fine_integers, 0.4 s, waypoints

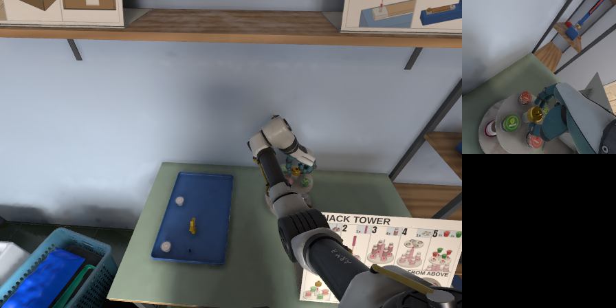R 512 -452 197, 0 0 -100, -31 -95 0, 39, tips 15 20 124, 24 73 125, 7 73 125, -10 40 65, -22 39 59. Base. Head -20 43. Camera 81 -33 801, 68 -25 -69, -35 -94 0
51161,-45183,19698,-31032,4867,68,3851,1510,1986,12417,2374,7346,12498,673,7328,12532,-990,4020,6531,-2162,3932,5907,0,0,0,-3523,7524

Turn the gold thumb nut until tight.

51066,-45189,19679,-30193,-8640,27,3818,1497,2017,12413,2372,7356,12496,671,7340,12537,-989,4010,6594,-2117,3917,5910,4,1,-3,-3521,7523
